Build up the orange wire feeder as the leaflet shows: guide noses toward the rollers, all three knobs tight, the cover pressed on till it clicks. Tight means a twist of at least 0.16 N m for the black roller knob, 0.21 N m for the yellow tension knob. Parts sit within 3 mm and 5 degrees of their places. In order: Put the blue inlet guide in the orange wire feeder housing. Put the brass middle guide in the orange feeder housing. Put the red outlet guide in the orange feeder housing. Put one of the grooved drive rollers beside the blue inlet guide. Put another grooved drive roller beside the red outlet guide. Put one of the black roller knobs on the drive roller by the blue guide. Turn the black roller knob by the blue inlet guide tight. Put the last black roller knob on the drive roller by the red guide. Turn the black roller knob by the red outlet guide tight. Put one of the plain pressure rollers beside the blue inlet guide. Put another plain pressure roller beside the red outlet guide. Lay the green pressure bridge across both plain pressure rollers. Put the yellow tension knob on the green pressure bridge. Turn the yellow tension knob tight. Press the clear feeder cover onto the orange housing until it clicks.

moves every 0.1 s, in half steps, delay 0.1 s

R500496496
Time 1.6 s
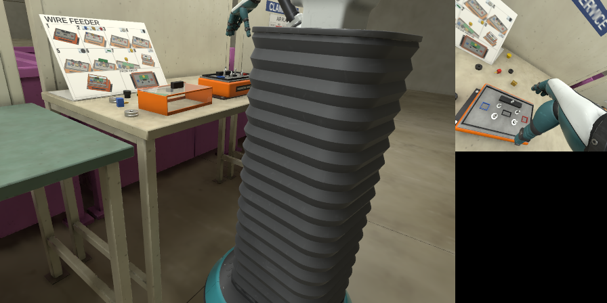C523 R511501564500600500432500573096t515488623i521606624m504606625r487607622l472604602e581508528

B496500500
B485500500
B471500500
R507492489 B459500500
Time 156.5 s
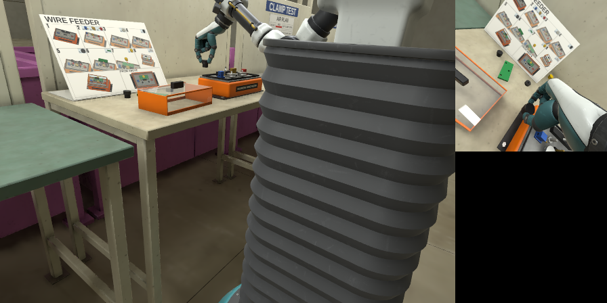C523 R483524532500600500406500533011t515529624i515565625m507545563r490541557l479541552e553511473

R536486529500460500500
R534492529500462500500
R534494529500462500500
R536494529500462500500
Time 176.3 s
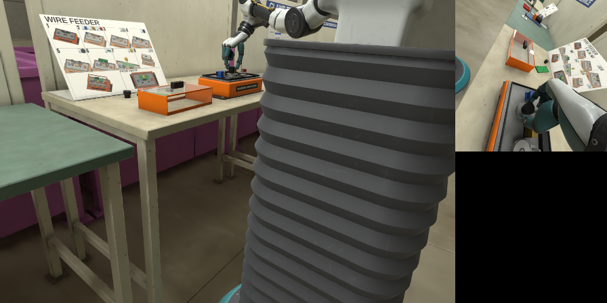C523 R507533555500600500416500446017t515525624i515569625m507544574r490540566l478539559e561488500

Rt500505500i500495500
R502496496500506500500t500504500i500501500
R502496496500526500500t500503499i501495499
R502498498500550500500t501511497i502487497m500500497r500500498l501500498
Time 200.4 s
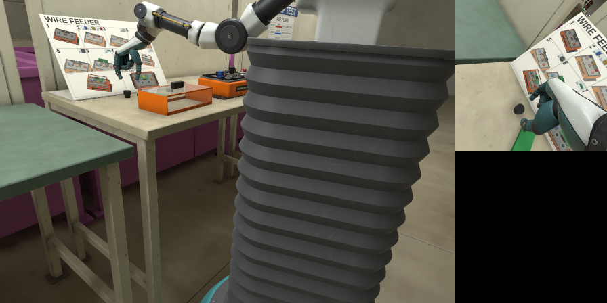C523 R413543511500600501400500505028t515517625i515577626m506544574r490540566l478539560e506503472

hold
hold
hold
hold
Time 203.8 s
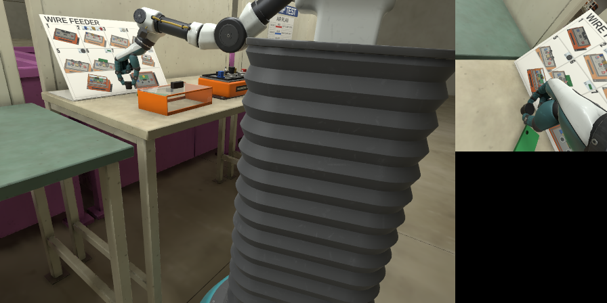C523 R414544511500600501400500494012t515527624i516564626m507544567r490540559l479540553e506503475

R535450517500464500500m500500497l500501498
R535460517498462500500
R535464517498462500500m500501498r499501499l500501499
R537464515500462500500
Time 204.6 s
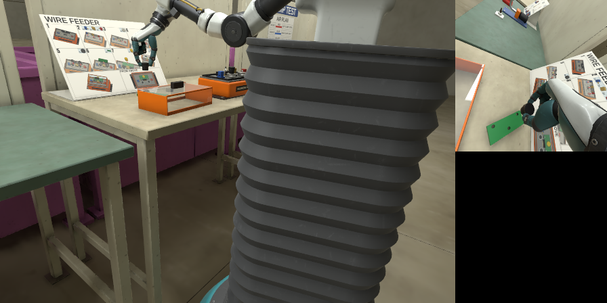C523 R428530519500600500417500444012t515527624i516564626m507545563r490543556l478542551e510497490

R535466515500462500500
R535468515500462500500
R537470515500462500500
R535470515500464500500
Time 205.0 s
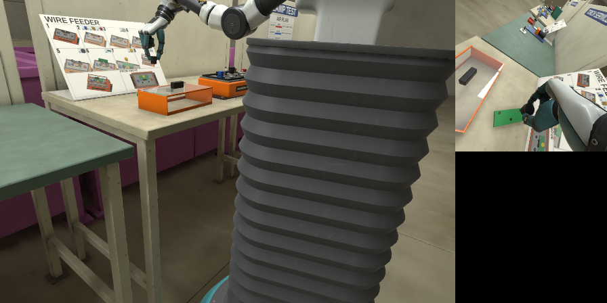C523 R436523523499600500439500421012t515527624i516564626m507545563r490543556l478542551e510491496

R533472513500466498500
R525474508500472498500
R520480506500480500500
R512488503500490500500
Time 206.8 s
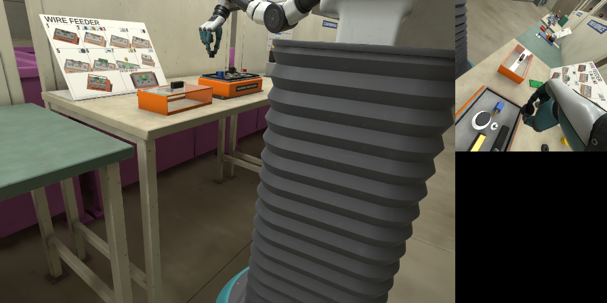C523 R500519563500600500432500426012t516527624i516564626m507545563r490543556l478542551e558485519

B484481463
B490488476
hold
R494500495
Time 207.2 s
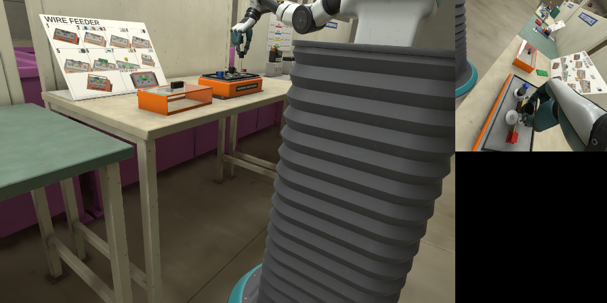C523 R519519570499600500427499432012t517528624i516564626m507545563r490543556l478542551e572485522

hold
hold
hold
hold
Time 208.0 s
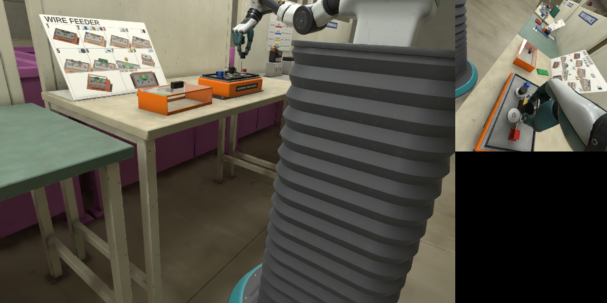C523 R518519570500600500427500432012t517528624i516564626m507545563r490543556l478542551e572485522

R506530499
R506540499
R504536498
R502528496
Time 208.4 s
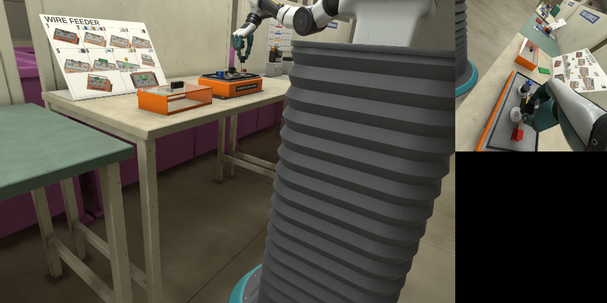C523 R518527570500600500427499432012t517528624i516564626m507545563r490543556l478542551e573487521

R500518496
R500508496t501517495i502483494
hold
hold
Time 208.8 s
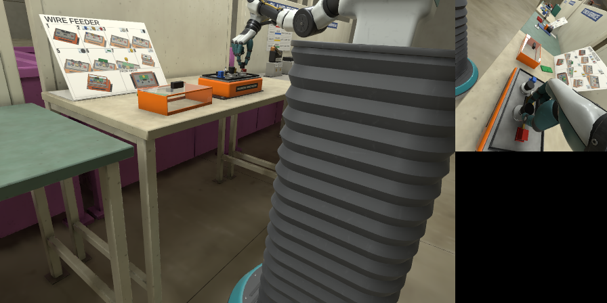C523 R518530570500600500427500432012t516528624i516564626m507545563r490543556l478542551e573487521

hold
R500496496
R500498496
R500500496
R502504496
R502506496t500517495
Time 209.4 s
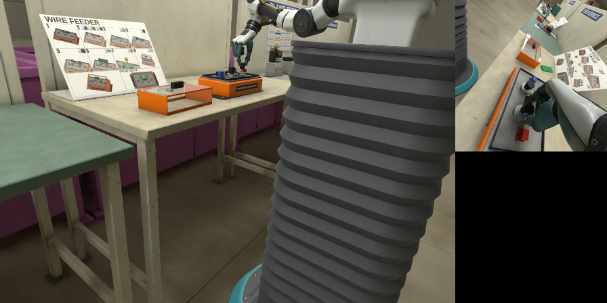C523 R518531570500600500427500432012t516527624i516564625m507545563r490543556l478542551e573488521

R500506496
R500504496
R500504496
R500504496
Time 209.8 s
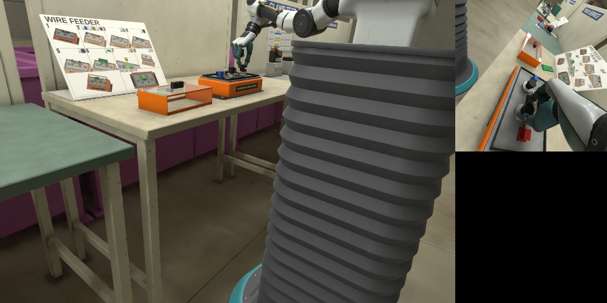C523 R519532570500600500427500432012t516527624i516564625m507545563r490543556l478542551e573488521

hold
hold
R500498498500524498500t501519495i502482494
R500498498500552498500t501520494i502481493
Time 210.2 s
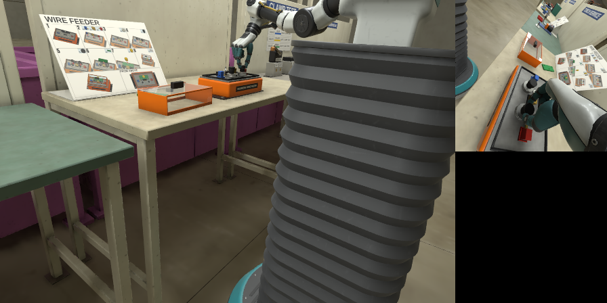C523 R519533570500600500426500433012t516527624i516563625m507545563r490543556l478542551e574489520

R502498498502576500500
R502498498502590500500i503481493
R502498498500600500500
R504498498500606500500
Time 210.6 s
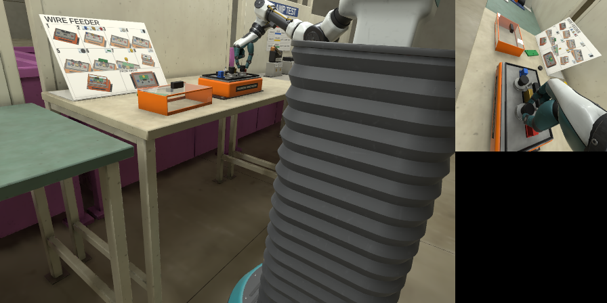C523 R519533570501600500400501492012t515527624i515563625m507545563r490543556l478542551e588505514

R504498498500612500500
R504498498502614500500
R504498496502618500500
R504498496502618500500
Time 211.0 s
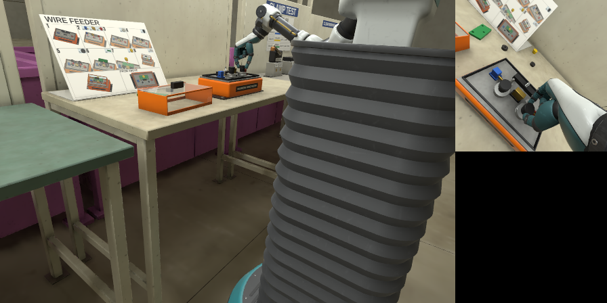C523 R519533570500600499419500558012t515528624i515564625m507545563r490543556l478542551e586515500

R506498497500618498500
R506498497500622498500
R506498497500624496500
R505498494500622496500
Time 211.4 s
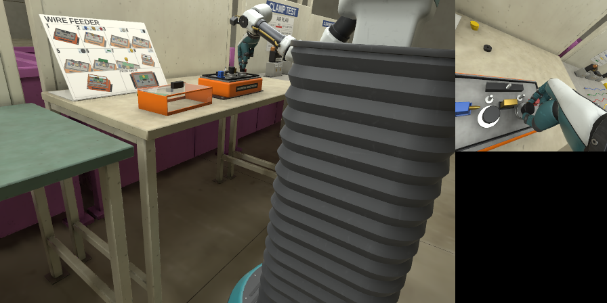C523 R519533571499600499501501600011t516528624i515565625m507545563r490543556l478542551e570514491

R505496494500616496500
R505496494500588498500
R505496494500560498500
R505496492500544498500t499518495
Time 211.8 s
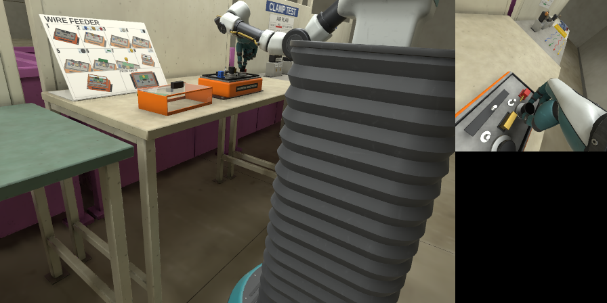C523 R519533571499600500560501580011t516528624i515564625m507545563r490543556l478542551e558504493

R505496494500538498500
R505496494500524498500
hold
hold
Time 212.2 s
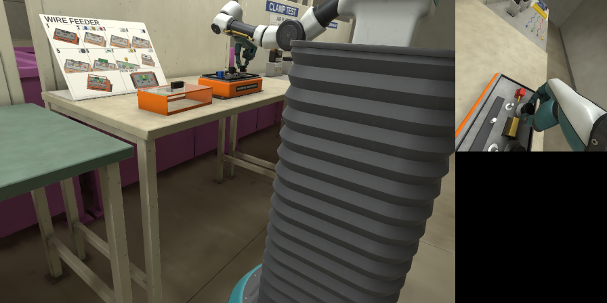C523 R519533571500600500573500568012t516528624i515564625m507545563r490543556l478542551e555500495

R502496496500500500500
hold
hold
hold
R503496494t499515496i503484495
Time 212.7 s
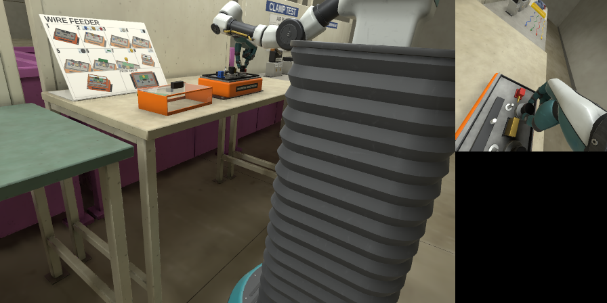C523 R519533571500600500573500568012t516528624i515564625m507545563r490543556l478542551e555500495

R505496492500494500500t500506499i501494499
R505496492500474500500t500499500i500501500
R503496494498448500500t499497500i499503500
R502498496498416500500t499495500i500504500
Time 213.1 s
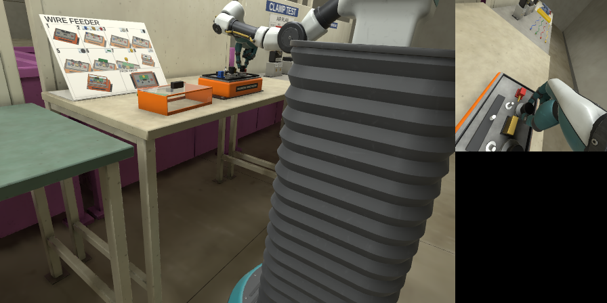C523 R519533570499600499553501585016t516525624i515567626m507545563r490543556l478542551e558504493

R502498496500392500500
R502496498502382500500t500498500
R500494500502380500500m500500501
R500496498500378500500m500499502r500499502l500499501
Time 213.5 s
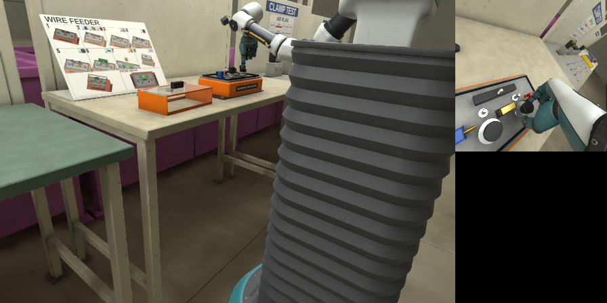C523 R519533570500600499483501599020t516523624i515569626m507545563r490543556l478542551e573515491

R500496498500380502500i500501500m500499505r500497503l500498503
R500494498500382502500m500500506r500498506l500499502
R500494498500382502500m500499505l500500502
R500494496500384502500m500499505r500500504l500500502
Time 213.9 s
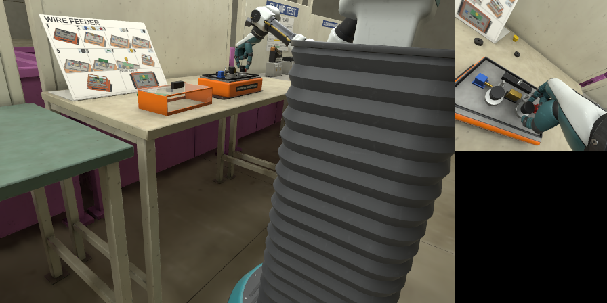C523 R519533570501600500415501553020t516523624i515570626m507544569r490540562l478541554e588514503

R500494498498386502500r500500503l501498503
R500494498498390502500l501498503
R500494498498392502500m499500502r500500502l501499503
R500494498498404502500
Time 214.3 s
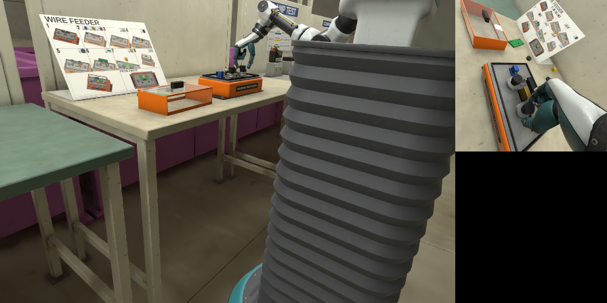C523 R519533571501600501403501476019t516522624i515571626m506543573r490540565l479539558e586502516

R500492496498430502500r500500501l500500502
R500494496500454500500t499501500
R502494496500462500500
R502494496500466500500
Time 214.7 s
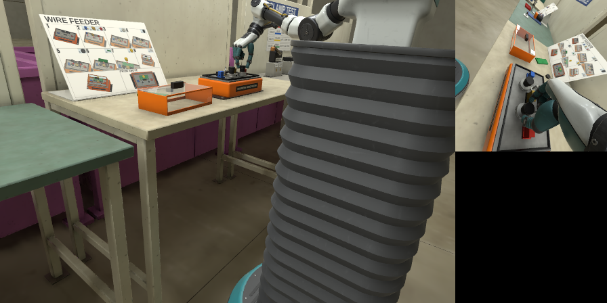C523 R519533571500600500421500439019t515523624i515571626m506543574r490540566l478539559e576491520

R500496496500480500500
hold
hold
hold
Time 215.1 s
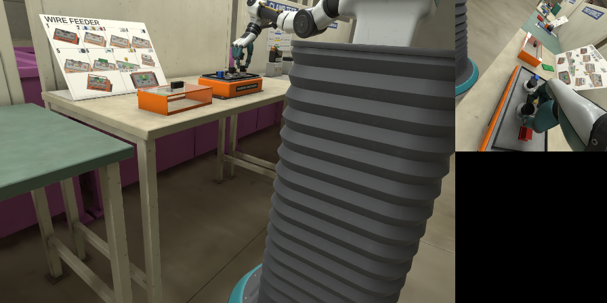C523 R519533570500600500426500432018t515523624i515571626m506543574r490540566l478539559e573488521

Rt500505500i499494500
R502496496500502500500
Rt500505500i500493500
R500496498500508500500t500501500i500497499
R500496498500526500500t501507498i502490497m500501499r500500499l501501499
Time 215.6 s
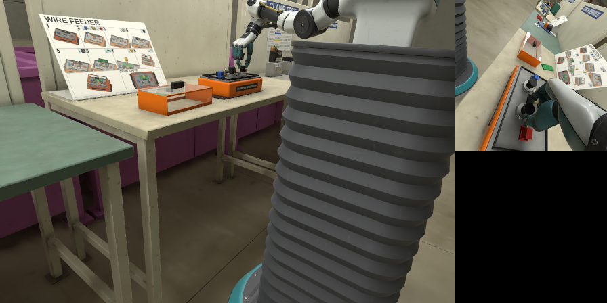C523 R519533570500600500426500433013t515527625i515566626m506543574r490540566l478539559e574489521

R502496498502550498500t502515496i503483495m500500497r500500497l501501498
R502496498502576498500t502521493i503479493l501500497
R502496496500594500500m500500497r500500497l500500497
R502496496500602502500i503479493m500500497r500500497
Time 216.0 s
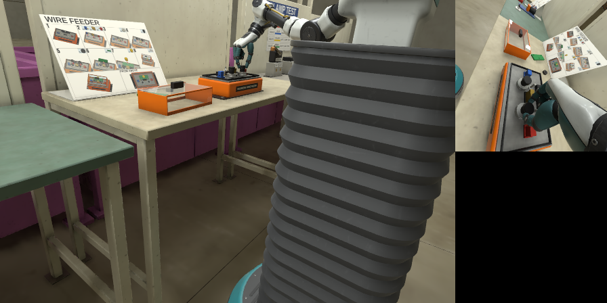C523 R519533570501600500405501469010t515529624i515565626m506543571r490540563l479539557e586502516

R502496498500608500500m500500497r500500497l500500498
R500496498502612500500m500500497r500500497l501501498
R500496498502616500500
R500496498502618500500m500500497r500501497l500501498
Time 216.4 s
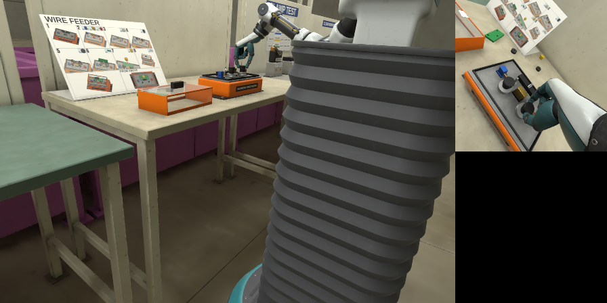C523 R519533570500600499415500553010t515529624i516565626m506544567r490540559l479540554e589514503

R500496498500618498500
R502496498500616496500m500500497l500501498
R502496498500618496500
R502496496500622498500t502519494m500501498r499501499l500501499
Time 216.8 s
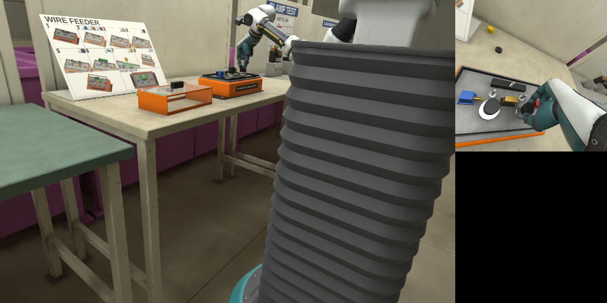C523 R519533571499600499473501596010t515529624i516565626m506544564r490541557l479541552e573515492

R500496496500624498500
R500496496500612498500
R500496496502580498500m500501500r500502499
R502496496502548498500
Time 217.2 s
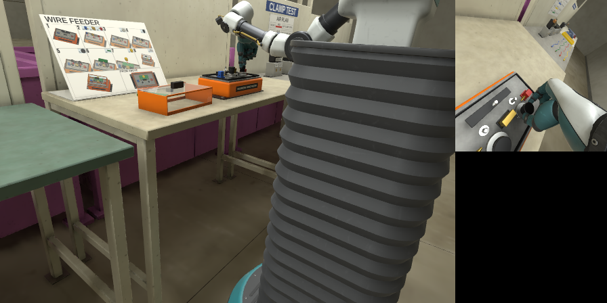C523 R519533571499600499552501585011t515528624i516565626m506544563r490542556l478542551e559505493

R502496496500538498500
R500496498498534500500
R500496498500522500500
hold
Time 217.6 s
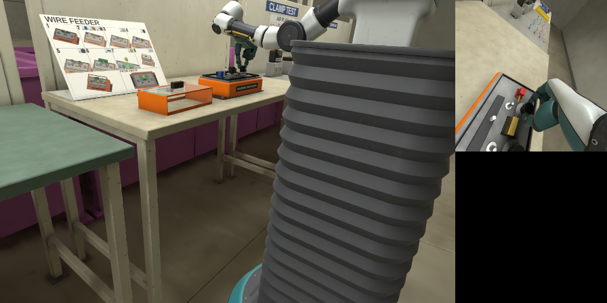C523 R519533571500600500574500568012t515528624i516564626m506545563r490543556l478542551e554499495

hold
Rt502518495i502482494
R500496496500494500500t501508498i501492498
R500496496500474500500t500499500i500501500
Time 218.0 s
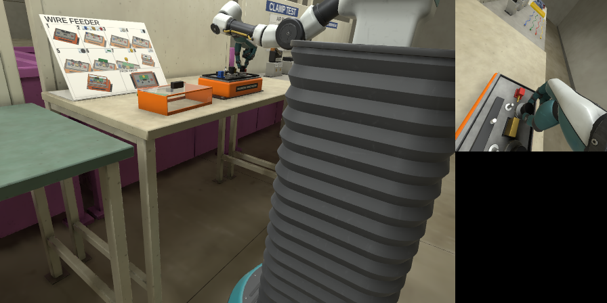C523 R519533571500600500574500568012t515528624i515564626m506545563r490543556l478542551e555500495

R500496496500448502500t500498500i501503500
R502496498500416502500t499496500i500504500
R502496498500394500500t499496500i500503500
R502496496500382500500
